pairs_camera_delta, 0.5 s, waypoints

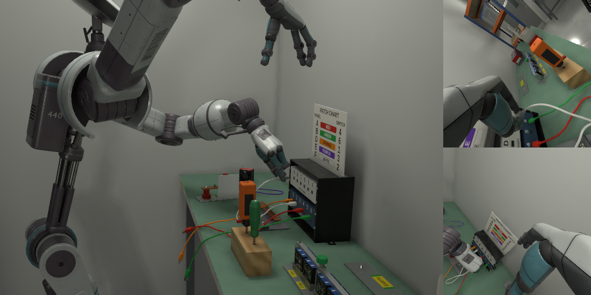R 182 -248 1341, -2 98 19, 86 -8 50, 119, tips 21 -14 152, 30 130 154, 6 130 155. L 192 91 1541, 42 87 25, -38 -9 92, 1, tips 21 -43 153, 24 -71 155, 9 -56 79. Base. Camera 1470, 2 -98 -19

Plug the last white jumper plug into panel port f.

R: position x=+1 y=-1 z=+1 rotation rx=+0.2 ry=+0.0 rz=-0.1 | L: position x=+43 y=+37 z=-21 rotation rx=+1.4 ry=+7.5 rz=+2.7 grip=-1 thumb thumb_x=+3 thumb_y=-14 thumb_z=-4 index index_x=+2 index_y=+15 index_z=-5 middle middle_x=+0 middle_y=+0 middle_z=+0 | base forward=+0 left=+0 turn_left=+0.0
